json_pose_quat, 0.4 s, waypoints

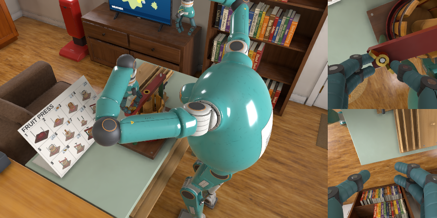R 359 -361 367, 0 1 -100, 99 -17 0, 38, tips 0 -28 145, 12 27 146, -12 26 146. L 345 207 282, 1 0 -100, -37 -93 0, 24, tips 0 21 146, 12 -20 147, -12 -19 147. Base. Camera -183 878 1129, 33 -62 -71, -88 -48 0
{"right": {"position": [0.359, -0.361, 0.367], "rotation": [0.001, -0.765, -0.644, -0.003], "gripper": 0.038, "thumb": [0.000, -0.028, 0.145], "index": [0.012, 0.027, 0.146], "middle": [-0.012, 0.026, 0.146]}, "left": {"position": [0.345, 0.207, 0.282], "rotation": [0.001, 0.982, -0.187, 0.006], "gripper": 0.024, "thumb": [0.000, 0.021, 0.146], "index": [0.012, -0.020, 0.147], "middle": [-0.012, -0.019, 0.147]}, "base": [0.000, 0.000, 0.000]}

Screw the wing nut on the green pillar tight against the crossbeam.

{"right": {"position": [0.359, -0.360, 0.367], "thumb": [0.000, -0.029, 0.145]}, "left": {"position": [0.347, 0.209, 0.282], "rotation": [0.000, 0.914, -0.405, 0.008], "gripper": 0.020, "thumb": [0.000, 0.019, 0.145], "middle": [-0.012, -0.019, 0.146]}}
